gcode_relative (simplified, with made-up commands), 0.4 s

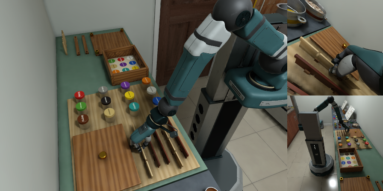R 145 -535 43, -1 0 -100, 14 -99 0, 3, tips 15 35 124, 24 52 126, 6 52 126. Base. Camera 568 -607 767, -71 14 -70, 19 98 1

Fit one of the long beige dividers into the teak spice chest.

G91 G1 X-0.2 Y0.3 Z39.1 A0.0 B0.0 C0.0 S0.0
M100 (thumb) -0.1 3.1 -0.3
M100 (middle) 0.1 0.0 -0.8
